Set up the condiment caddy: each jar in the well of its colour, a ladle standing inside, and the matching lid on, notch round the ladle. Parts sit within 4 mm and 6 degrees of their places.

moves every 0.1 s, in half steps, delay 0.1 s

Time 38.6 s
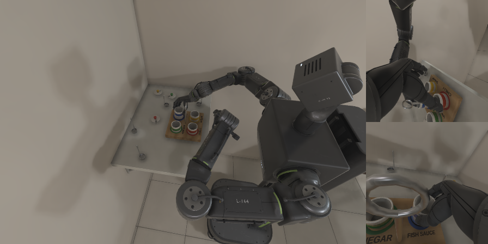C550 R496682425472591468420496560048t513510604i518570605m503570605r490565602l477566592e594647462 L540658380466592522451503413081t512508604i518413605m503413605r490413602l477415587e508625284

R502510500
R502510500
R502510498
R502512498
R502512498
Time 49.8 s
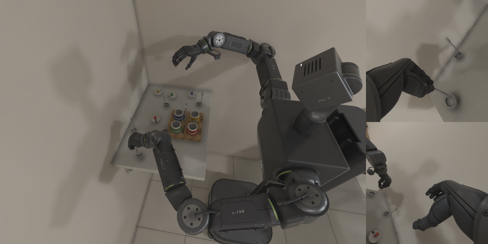C550 R500613433442580484434443452067t513500605i518579605m503579605r490579603l477579590e608616464 L446673362470595505584529454001t513469604i517458605m503454605r490460602l477458592e510644279

L540386508
L570392515e492444502
L602414522e495428493
Re500498500 L622436527500504500500e497408495
L634458528498512500500e502394491
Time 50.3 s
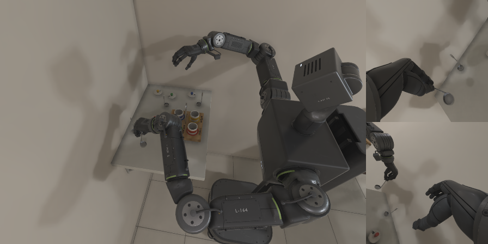C550 R500613433442580484434443452067t513500605i518579605m503579605r490579603l477579590e608616464 L459651365469595505583530454000t513469605i517459605m503454605r490460602l477459592e509632279

L637472532498524500500e509388494
L636480538500538498500e514396497
L632486549499550496500e511430506
L625492565499556496500t499496498i501497500m500501500e505468524
L614494581500558498500e498498541
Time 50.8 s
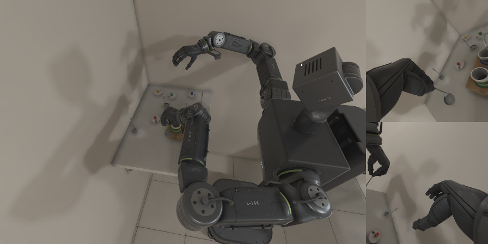C550 R500613433442580484434443452067t513500605i518579605m503579605r490579603l477579590e608616464 L489645375471595512570530435000t513469605i517459605m503454605r490460602l477459592e510610277

L599498598500560498500e496510562
L587502611500560498500
L573508622502560498500
L564512626502560500500
L556516629502560500500
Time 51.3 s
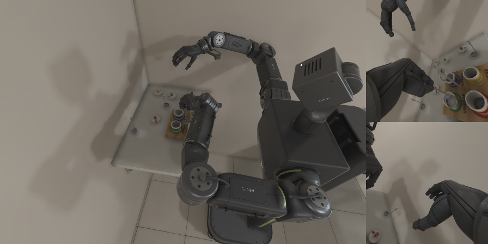C550 R500613433442580484433443452067t513500605i518579605m503579605r490579603l477579590e608616464 L509646398480595522535528411000t513468604i518459605m503453605r490460602l477459592e510611291

L554524626502558500500e521524604
L548538609504548499500
L541550584504534499500
L529550551504520499500
L517542523
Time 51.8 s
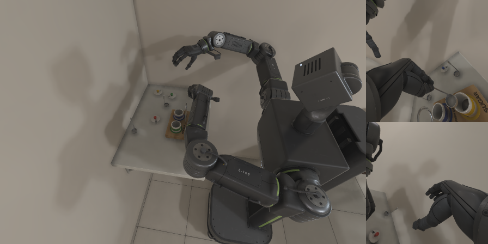C550 R500613433442580484433443452067t513500605i518579605m503579605r490579603l477579590e608616464 L519653422489596528501528404000t512468604i518459605m503453605r490460602l477459592e514617312

L507526507
hold
hold
hold
hold
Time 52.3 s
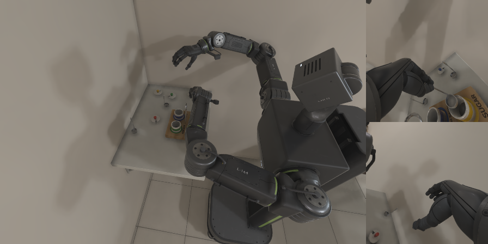C550 R500613433442580484434443452067t513500605i518579605m503579605r490579603l477579590e608616464 L520658424490595529499529404000t513468604i518458605m503453605r490460602l477459592e515621315

hold
L502500491500508502500
L503502485500518502500
L505504483500522500500
L503506483500522500500
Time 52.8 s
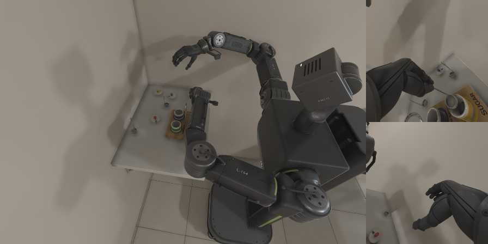C550 R500613433442580484434443452067t513500605i518579605m503579605r490579603l477579590e608616464 L521658423491595529493529405000t513468604i518458605m503453605r490460602l477459592e514622314

L502520491496514499500
L502534502492506500500
L502548512485502499500m501503499
L501550516484500499500e518514537
L503546514487500498500e515510536
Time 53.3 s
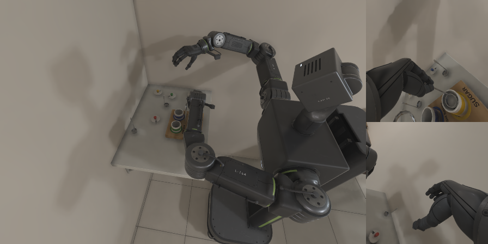C550 R500613433442580484433443452067t513500605i518579605m503579605r490579603l477579590e608616464 L521665423494597524485523404000t513468604i518458605m503453606r490460602l477459592e515626315

L504538507e511512524
L502528502
L502518500
L502510498
L502506498
